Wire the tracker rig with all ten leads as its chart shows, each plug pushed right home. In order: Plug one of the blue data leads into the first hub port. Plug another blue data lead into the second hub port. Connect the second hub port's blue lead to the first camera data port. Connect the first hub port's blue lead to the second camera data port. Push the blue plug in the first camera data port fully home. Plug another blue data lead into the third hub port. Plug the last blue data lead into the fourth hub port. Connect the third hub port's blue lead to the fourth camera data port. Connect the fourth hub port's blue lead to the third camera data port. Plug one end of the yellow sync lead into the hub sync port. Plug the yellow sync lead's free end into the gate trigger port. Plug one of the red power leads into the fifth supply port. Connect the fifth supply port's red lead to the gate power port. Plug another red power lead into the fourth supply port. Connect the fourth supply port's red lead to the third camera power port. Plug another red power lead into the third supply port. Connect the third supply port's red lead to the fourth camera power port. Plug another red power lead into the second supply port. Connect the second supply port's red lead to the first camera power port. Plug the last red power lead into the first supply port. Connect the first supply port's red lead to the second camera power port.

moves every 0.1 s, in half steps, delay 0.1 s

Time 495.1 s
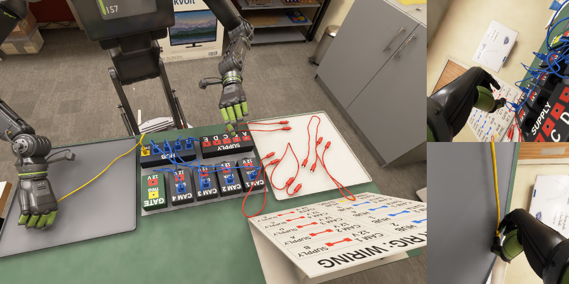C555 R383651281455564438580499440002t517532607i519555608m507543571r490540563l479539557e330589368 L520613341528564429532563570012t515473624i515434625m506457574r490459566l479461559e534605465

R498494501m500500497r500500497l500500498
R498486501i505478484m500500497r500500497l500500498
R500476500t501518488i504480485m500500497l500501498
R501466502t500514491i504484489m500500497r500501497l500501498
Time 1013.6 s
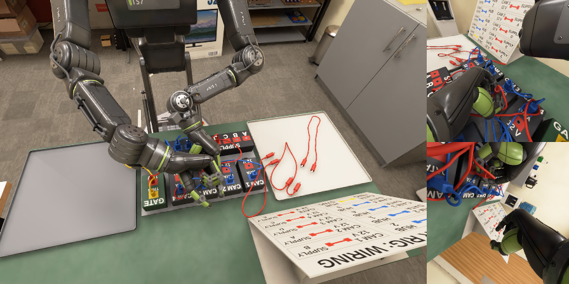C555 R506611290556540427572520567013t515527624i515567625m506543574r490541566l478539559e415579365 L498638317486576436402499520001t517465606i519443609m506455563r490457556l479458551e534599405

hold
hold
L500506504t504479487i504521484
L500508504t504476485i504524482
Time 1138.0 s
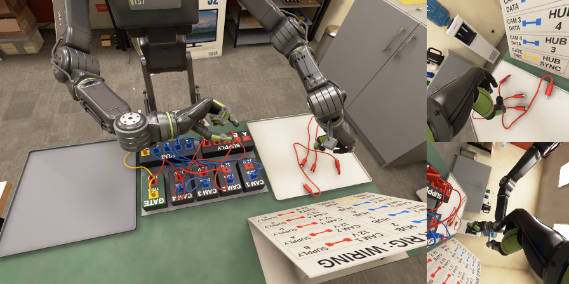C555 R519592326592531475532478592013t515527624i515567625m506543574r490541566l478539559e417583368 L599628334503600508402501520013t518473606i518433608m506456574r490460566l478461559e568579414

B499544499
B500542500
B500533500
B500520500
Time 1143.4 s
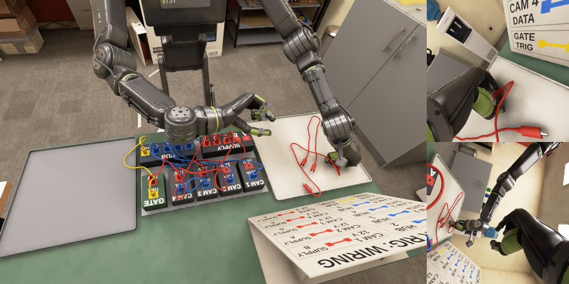C555 R539592331592531475532479592013t515527624i515567625m506543574r490541566l478539559e436583372 L618653335502600508402500521008t517472606i518441608m506457574r490460566l478461559e575585410

Li501506500
hold
Li500505500
Li500505499
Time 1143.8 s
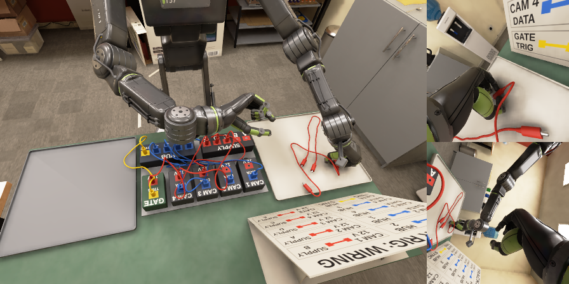C555 R539592331592531475532479592013t515527624i515567625m506543574r490541566l478539559e436583372 L618653335502600508402500521006t517472606i519446608m506457574r490460566l478461559e575585410

Lt500498500i500502499
Lt501495499i501504498m500500498r500500498l501500498
Lt501494498i501505497m500500497r500500497
Lm500500497l501500497
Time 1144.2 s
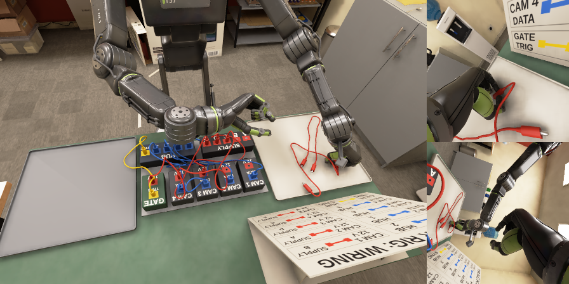C555 R539592331592531475532479592013t515527624i515567625m506543574r490541566l478539559e436583372 L618653335502600508402500521003t517470606i519446608m506457573r490460565l479461558e575585410

Lt500496498i501506497m500500497r500500497
Lt500496498m500500497r500500497l501500498
Li501507497m500500497l500500498
L498496504m500500497r500500497l500500498
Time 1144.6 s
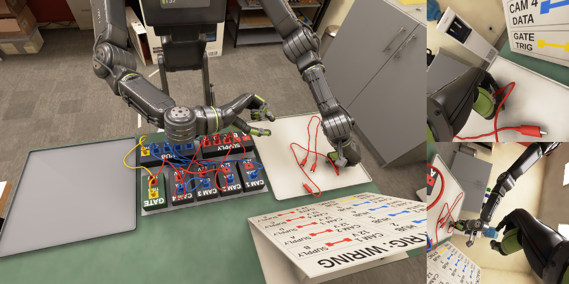C555 R539592331592531475532479592013t515527624i515567625m506543574r490541566l478539559e436583372 L618653335502600508402500521002t518468607i519446608m506456569r490460562l479460556e575585410

L499492503502502499500
L499488503502506499500t500496497m500500497r500499497l500499498
L500482504500514500500
L503480508500526500500i502509495m500500497r500499498l500499498
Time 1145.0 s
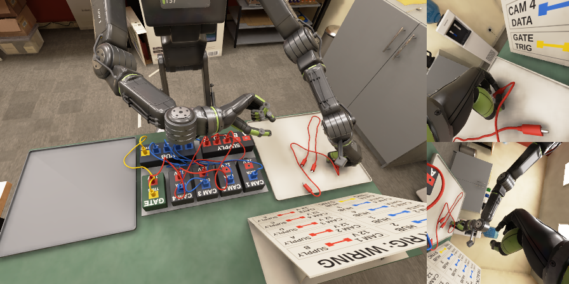C555 R539592331592531475532479592013t515527624i515567625m506543574r490541566l478539559e436583372 L618651335502600509404500526001t518467607i518445609m506456565r490459558l478460553e578585413

L505482509500532500500
L504486507500534500500
L503492505498536501500m500499499r500499499l500499499
L503494505498536501500e528494530
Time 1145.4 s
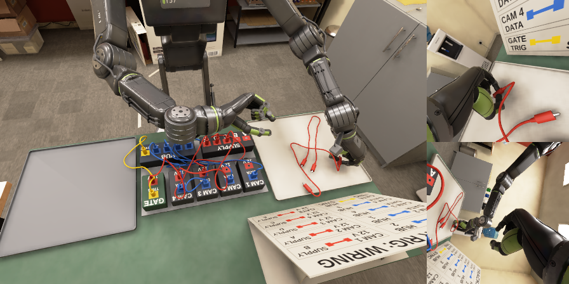C555 R539592331592531475532479592013t515527624i515567625m506543574r490541566l478539559e436583372 L619649336505600508412500547001t518467607i519445609m506456564r490459557l478459552e583586419

L506496506500536500500
L506496506500536500500r500499499
L504498507500536500500
L506496506498536501500
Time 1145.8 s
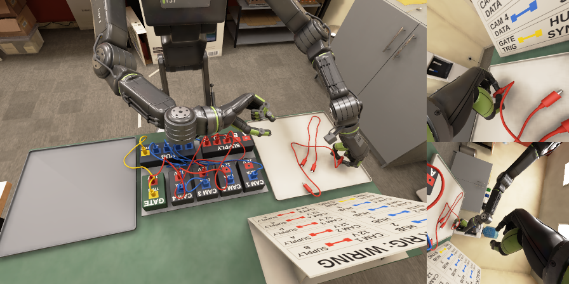C555 R539592331592531475532479592013t515527624i515567625m506543574r490541566l478539559e436583372 L621649337507600506430500572002t518467607i519445609m506455563r490458556l478458551e590585428

L506496506498536501500
L504498507500536500500
L504498507500536500500
L504496507500538500500
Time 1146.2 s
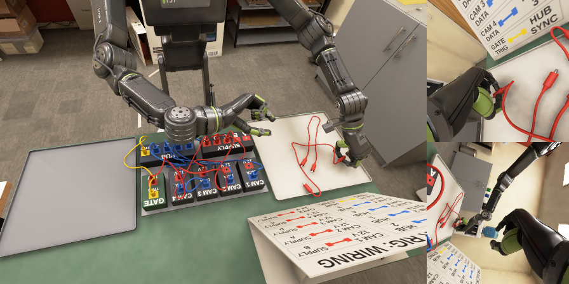C555 R539592331592531475532479592013t515527624i515567625m506543574r490541566l478539559e436583372 L623649338508600504453500588002t518467607i519445609m506455563r490458556l478458551e593584432

L506496506500536500500
L504498507500534500500
L503498505500530500500
L503502505500522500500
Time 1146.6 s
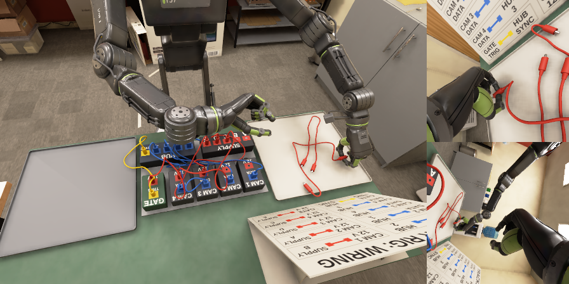C555 R539592331592531475532479592013t515527624i515567625m506543574r490541566l478539559e436583372 L624649339509600502474500597002t518467607i519445609m506455563r490458556l478458551e594583433

L499506503498514501500
L498512504
L497512502
L497508502
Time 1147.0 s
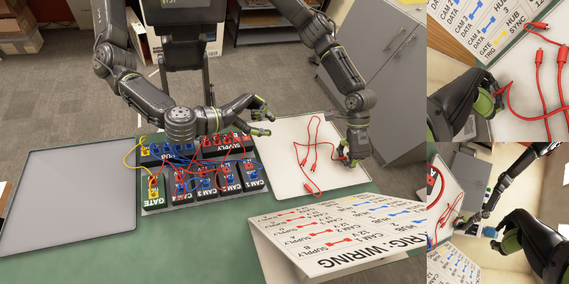C555 R539592331592531475532479592013t515527624i515567625m506543574r490541566l478539559e436583372 L625652339508600501483501599002t518467607i519445609m506455563r490458556l478458551e593583432

L497502502
L498500504
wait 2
L498498504t501497498i501508496
L498496504502500496500
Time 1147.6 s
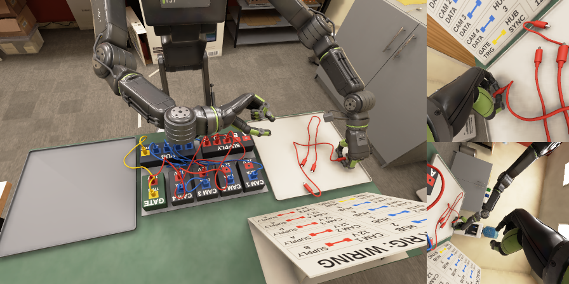C555 R539592331592531475532479592013t515527624i515567625m506543574r490541566l478539559e436583372 L625653339508600501483501598002t518467607i519445609m506455563r490458556l478458551e593584432

L497496502504500483500t501498498m500500501r500500501l501500501
L497494502505500471500i501507497m500500502r500500502l501501502
L497494502505500466500i500507497
L497496502507500465500t500498498m500500502r500500502
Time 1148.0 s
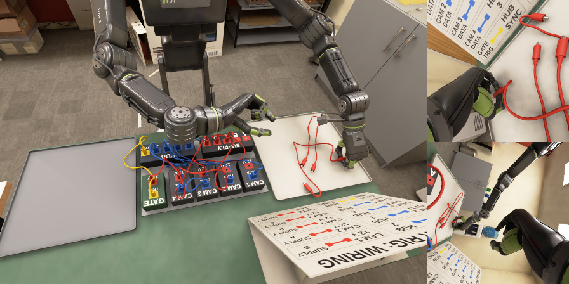C555 R539592331592531475532479592013t515527624i515567625m506543574r490541566l478539559e436583372 L625652339523597504483500599002t519467607i520445610m506456564r490458557l479459552e594583433

L496498500506500464500m500500502l500500501e496504493
L496498500506500464500r500501501
L497496502506500464500i501506497m500500502l500501501
L497498502506500464500r500501501
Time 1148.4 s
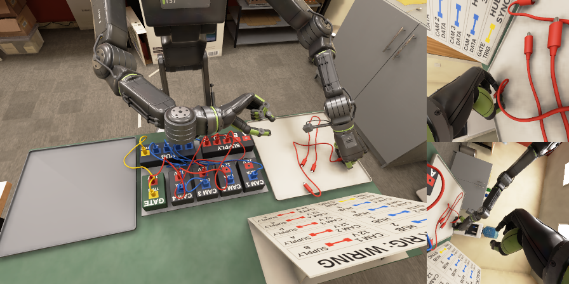C555 R539592331592531475532479592013t515527624i515567625m506543574r490541566l478539559e436583372 L625651340548588508483500598002t519467607i518445610m506456566r490458559l478459553e593584432

L497498502506500464500
L496498500507500465500l501500501
L496500500508500464500
L497500502507500465500
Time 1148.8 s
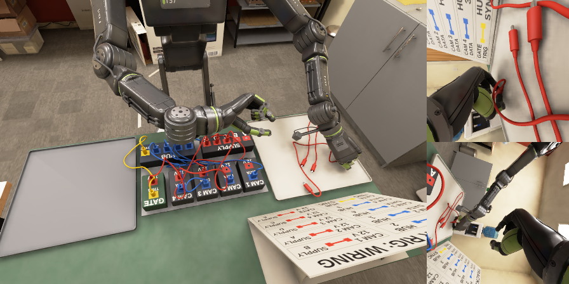C555 R539592331592531475532479592013t515527624i515567625m506543574r490541566l478539559e436583372 L626651340569572512483500598002t519467607i518445610m506456567r490459560l479460554e590588430

L497500502503500479500
L497502502
L498502504501500497500
hold
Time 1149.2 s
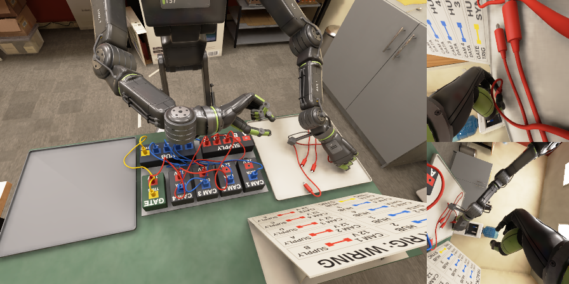C555 R539592331592531475532479592013t515527624i515567625m506543574r490541566l478539559e436583372 L626651340578561513483501598002t519467607i518445610m506456567r490459560l479460555e587590428

L498500501
hold
hold
hold
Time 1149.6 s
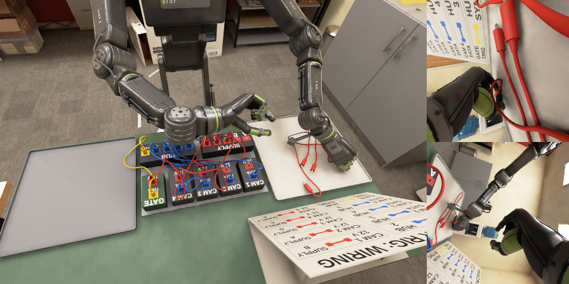C555 R539592331592531475532479592013t515527624i515567625m506543574r490541566l478539559e436583372 L626651340578561514483500598002t519467607i518445610m506456567r490459560l479460555e587590428

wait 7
Lt499497498i501508496
L497498502t500496497i502509495m500500499r500499499l500499499
Lm500500498r500499498l500499498
Lt500496497m500500497r500499497
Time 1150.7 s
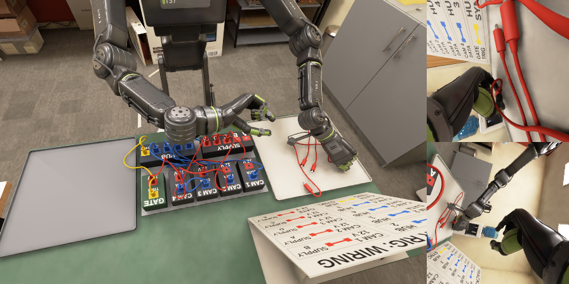C555 R539592331592531475532479592013t515527624i515567625m506543574r490541566l478539559e436583372 L626651339578561514483500598002t518467607i518445610m506456567r490459560l479460554e587590428

Lm500500497l500499498
Lm500499498r499499498
hold
L498496504t500493496i502512493
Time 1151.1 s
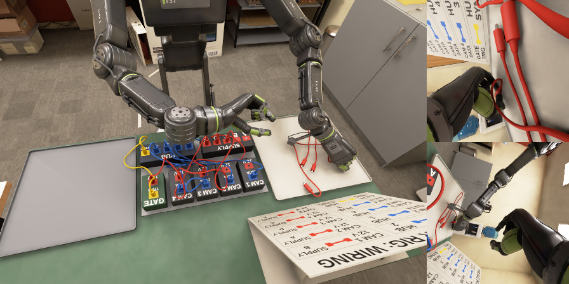C555 R539592331592531475532479592013t515527624i515567625m506543574r490541566l478539559e436583372 L626651340578561514482500598002t518467607i519445610m506455563r490457557l478458552e587590428

L498494504t500492495i502513492l500500499
L498484501
L498472501t500494496i502511494m500500499
L498458501t499497498i501509496
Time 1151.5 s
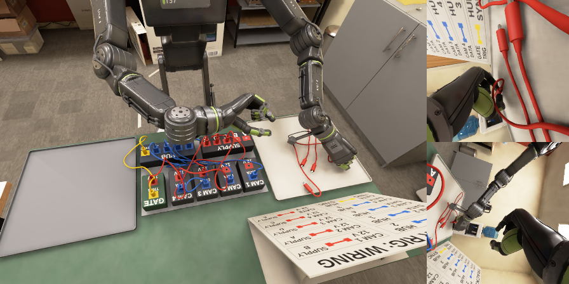C555 R539592331592531475532479592013t515527624i515567625m506543574r490541566l478539559e436583372 L626649340578561514483500598002t518467607i519445610m506455563r490457556l478458551e587590428

L499450503m500501500l501500500
L498454501i502509495l501500501
L498464501t500496497m500500501
L498478501
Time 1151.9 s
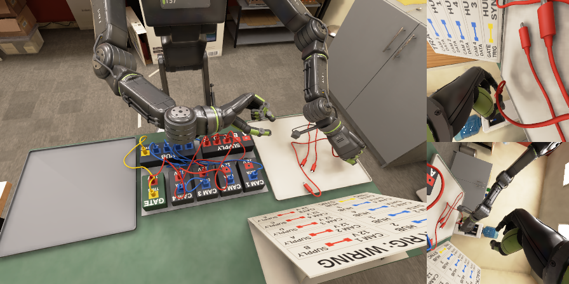C555 R539592331592531475532479592013t515527624i515567625m506543574r490541566l478539559e436583372 L626640340578561513483500599002t518467607i518445610m506456563r490457556l478458551e591587430

hold
hold
L497496502t499495497i501509495
L493492504499498506500m500500499l500500499
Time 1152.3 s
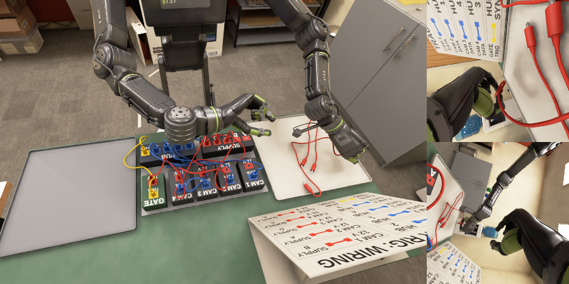C555 R539592331592531475532479592013t515527624i515567625m506543574r490541566l478539559e436583372 L626638340578561514483500598002t518467607i519445610m506455564r490457557l478458552e592586431

L490490506498496513500i502510494
L486486511495492522500r500500499
L479482515492490529500e515484512
L477480516491488531500t500494496
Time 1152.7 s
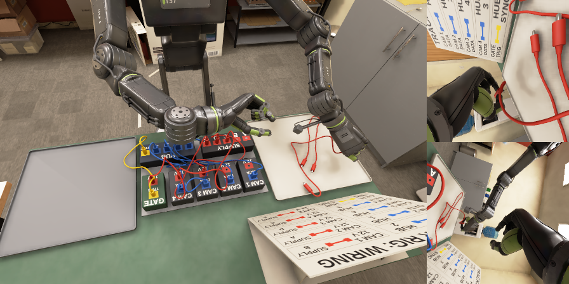C555 R539592331592531475532479592013t515527624i515567625m506543574r490541566l478539559e436583372 L623637341569571515478501598002t518467607i519445610m506455563r490457556l478458551e593585432

L477480516492488533500i502511494
L478482518491486534500
L476482517489486532500t500493496i502511493
L468482517488486531500
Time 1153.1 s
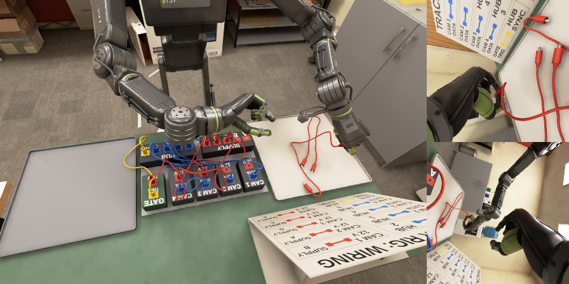C555 R539592331592531475532479592013t515527624i515567625m506543574r490541566l478539559e436583372 L618634345548587515469501595002t518467607i519445610m506455563r490457556l478458551e596582436

L464482518487486532500
L461484517486484530500
L460486515486484530500
L458486516486484530500
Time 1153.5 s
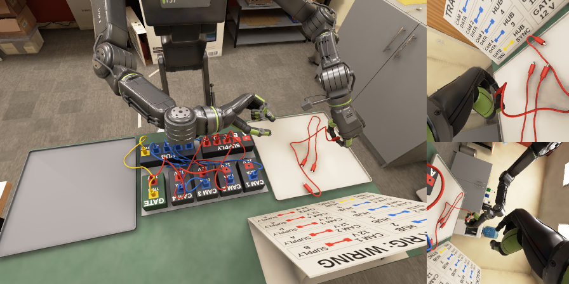C555 R539592331592531475532479592013t515527624i515567625m506543574r490541566l478539559e436583372 L609631348525596509458502591002t518467607i518445610m506455563r490457556l478458551e599581442

L458486516485484528500
L457486517484484527500
L457488517482484528500
L457488517482484528500e509496530
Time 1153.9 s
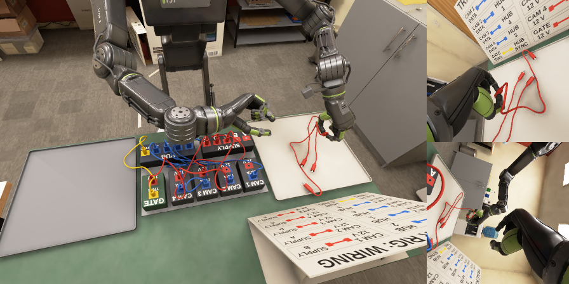C555 R539592331592531475532479592013t515527624i515567625m506543574r490541566l478539559e436583372 L599629351503600498447503585002t518467607i518445610m506455563r490457556l478458551e600581448

L457488517481486526500
L455488518481484526500
L453490515479484527500
L448492511478484525500
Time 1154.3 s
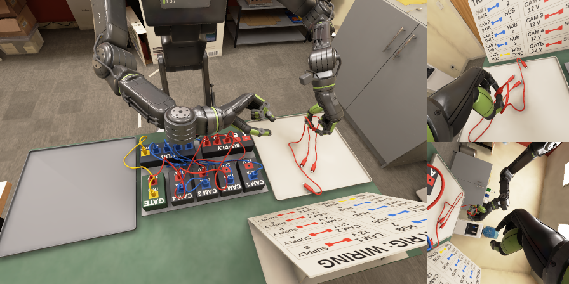C555 R539592331592531475532479592013t515527624i515567625m506543574r490541566l478539559e436583372 L588627354482596480435503576002t518467607i518445610m506455563r490457556l478458551e602581457

L444496509479484523500
L438498506476484522500
L437498504476482522500
L434498503476482522500
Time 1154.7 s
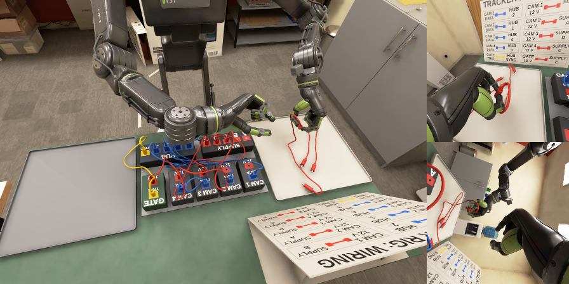C555 R539592331592531475532479592013t515527624i515567625m506543574r490541566l478539559e436583372 L575626354470587461425504566002t518467607i518445610m506455563r490457556l478458551e599588462

L434500503475484520500
L434502503474484519500
L435500505474482519500
L437500504476484517500e441562515
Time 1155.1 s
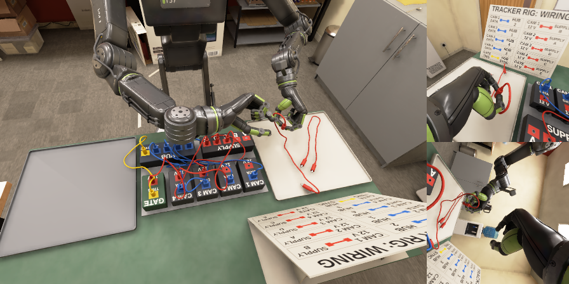C555 R539592331592531475532479592013t515527624i515567625m506543574r490541566l478539559e436583372 L561626354464572441417503555002t518467607i518445610m506455563r490457556l478458551e588601466

L440504502478486514500e439556512
L443508500485490509500t500492495i502512492e441548504
L448510497491492505500e447538498
L454512493494496501500i502512492e455532492
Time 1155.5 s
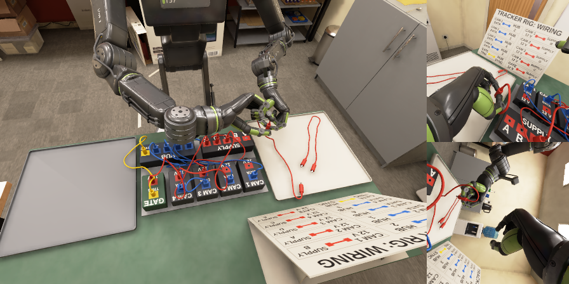C555 R539592331592531475532479592013t515527624i515567625m506543574r490541566l478539559e436583372 L550626353464562430412503548002t518467607i521445610m506455563r490457556l478458551e579610467

L456512494496498500500t501492495e460528492
L456512494497498502500e460524492
L455512495497498502500i503513492e459522490
L457512496497498502500e460520492
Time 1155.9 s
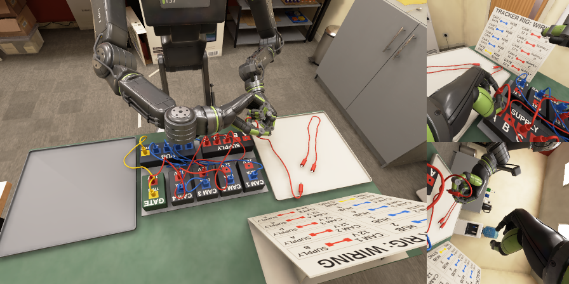C555 R539592331592531475532479592013t515527624i515567625m506543574r490541566l478539559e436583372 L540630351465559427411503546002t518467607i518445610m506455563r490457556l478458551e567617465

L460512496498496501500e461518491
L469508496498498501500
L477504498
L488500500
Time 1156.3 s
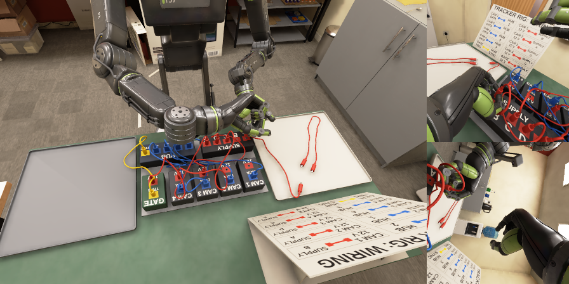C555 R539592331592531475532479592013t515527624i515567625m506543574r490541566l478539559e436583372 L533632350465558426410503544002t518467607i518445610m506455563r490457556l478458551e561620464

hold
hold
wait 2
L500498500
L501500502
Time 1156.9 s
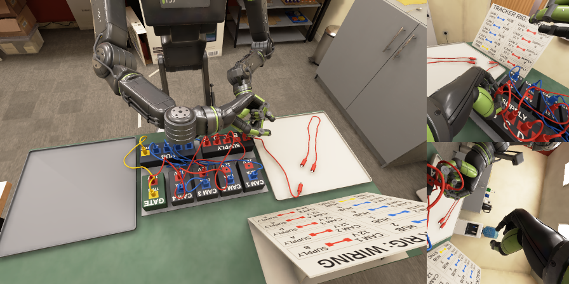C555 R539592331592531475532479592013t515527624i515567625m506543574r490541566l478539559e436583372 L533632350465558426410503544002t518467607i518445610m506455563r490457556l478458551e560620464

hold
hold
hold
hold
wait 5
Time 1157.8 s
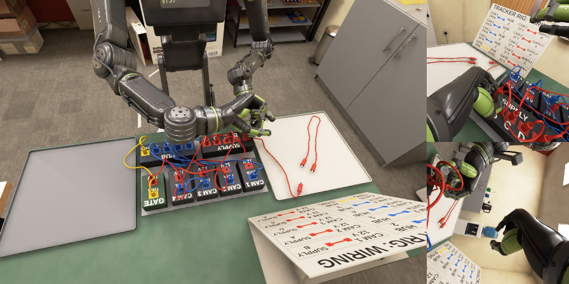C555 R539592331592531475532479592013t515527624i515567625m506543574r490541566l478539559e436583372 L533633350465558426410503544002t518467607i518445610m506455563r490457556l478458551e561620464

hold
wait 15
L497498499500502500500
L494500499500506500500
L489504497502510499500
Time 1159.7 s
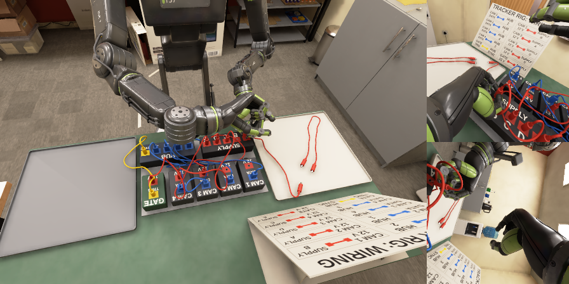C555 R539592331592531475532479592013t515527624i515567625m506543574r490541566l478539559e436583372 L533633350464558427411503545002t518467607i518445610m506455563r490457556l478458551e561620464

L487508498502514499500
L486508497499518498500
L486506497500516500500
L486504497502512499500
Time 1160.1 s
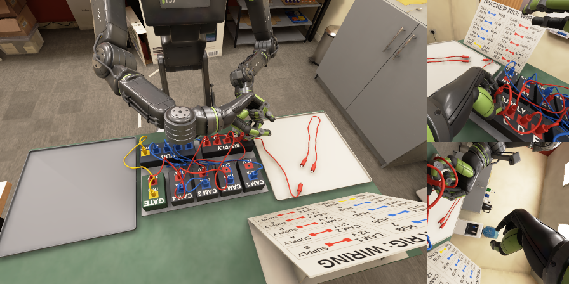C555 R539592331592531475532479592013t515527624i515567625m506543574r490541566l478539559e436583372 L530635349457558431417503555002t518467607i518445610m506455563r490457556l478458551e564618463

L486502497500508500500
L486498492500506500500
L485496491500504500500
L486498492500504500500
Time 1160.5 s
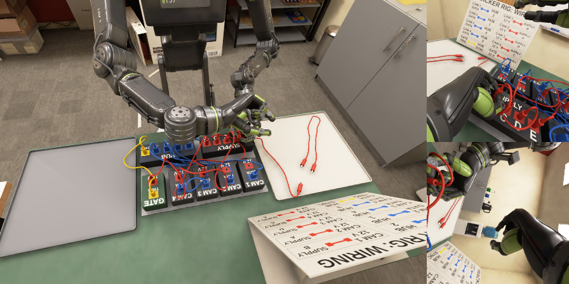C555 R539592331592531475532479592013t515527624i515567625m506543574r490541566l478539559e436583372 L527635347453559434420503560002t518467607i518445610m506455563r490457556l478458551e566618462

L487500494
L490498495
L492496498
hold
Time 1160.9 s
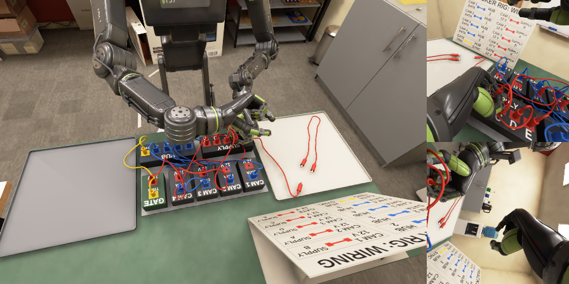C555 R539592331592531475532479592013t515527624i515567625m506543574r490541566l478539559e436583372 L525635346452559435421503561002t518467607i518445610m506455563r490457556l478458551e564618459

hold
L498498501
hold
hold
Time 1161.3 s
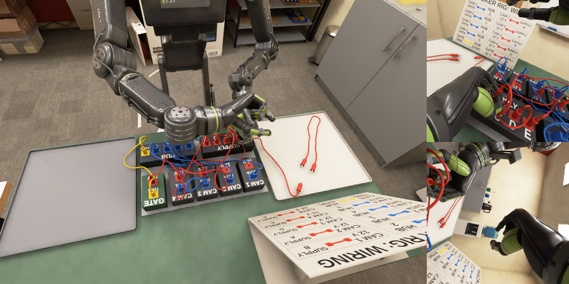C555 R539592331592531475532479592013t515527624i515567625m506543574r490541566l478539559e436583372 L524635346452559435421503561002t518467607i518445610m506455563r490457556l478458551e564618459

hold
hold
hold
hold
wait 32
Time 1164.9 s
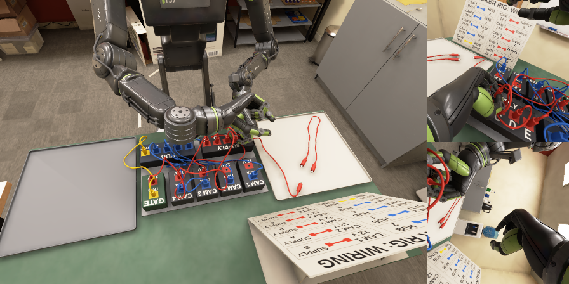C555 R539592331592531475532479592013t515527624i515567625m506543574r490541566l478539559e436583372 L524635346452559435421503561002t518467607i518445610m506455563r490457556l478458551e564618459

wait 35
L499496503
L500494504500498500500e508496497
L506492510500496500500e507498503
L510492513500494500500e502500511
L514496515499494498500
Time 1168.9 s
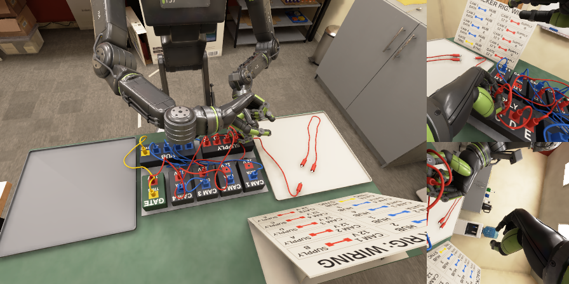C555 R539592331592531475532479592013t515527624i515567625m506543574r490541566l478539559e436583372 L525634347453559434420503560002t518467607i518445610m506455563r490457556l478458551e565618460

L517498516499494498500
L513502513500494500500
L508506509
hold
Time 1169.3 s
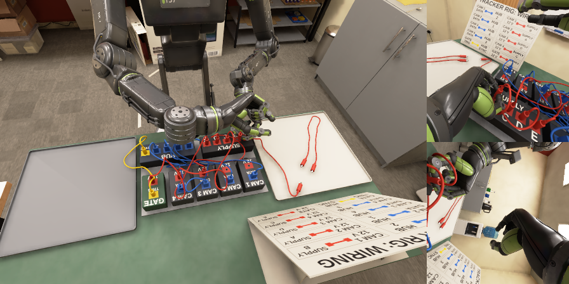C555 R539592331592531475532479592013t515527624i515567625m506543574r490541566l478539559e436583372 L529635349456559432417503556002t518467607i518445610m506455563r490457556l478458551e565618463

L499504503
hold
hold
hold
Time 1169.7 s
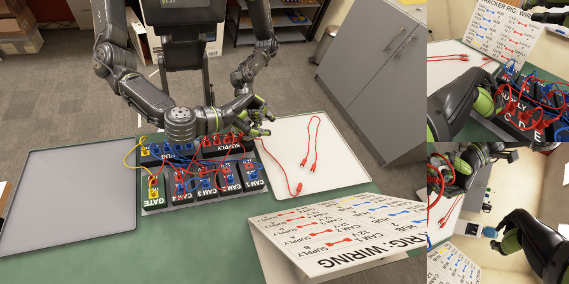C555 R539592331592531475532479592013t515527624i515567625m506543574r490541566l478539559e436583372 L529636350456559432417503556002t518467607i518445610m506455563r490457556l478458551e565618464

L498498501
L498500501
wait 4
L499500503
hold
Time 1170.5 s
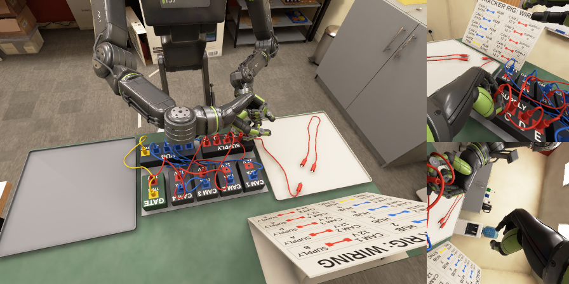C555 R539592331592531475532479592013t515527624i515567625m506543574r490541566l478539559e436583372 L529636350456559432417503556002t518467607i518445610m506455563r490457556l478458551e565618464

hold
hold
L498500501
L498502501
hold
